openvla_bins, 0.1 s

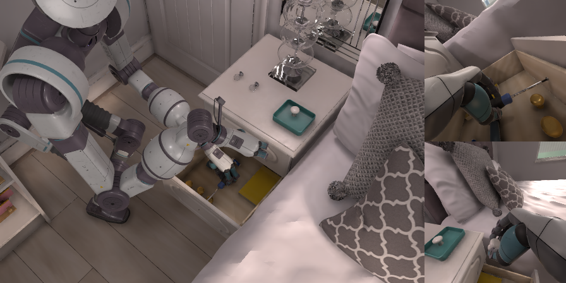R 153 12 1526, 42 10 90, 76 50 -41, 21, tips 23 37 153, 35 77 155, 9 78 154. L 60 159 1886, 22 68 70, -76 -33 56, 25, tips 21 -34 153, 34 -77 155, 9 -80 154. Base. Camera 2018, -3 -57 -82

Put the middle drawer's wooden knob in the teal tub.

141 114 126 122 122 133 12 128 128 128 128 128 128 128 128 128 128 128 128 128 128 128 22 128 128 128 128 128 128 128 128 128 128 128 128
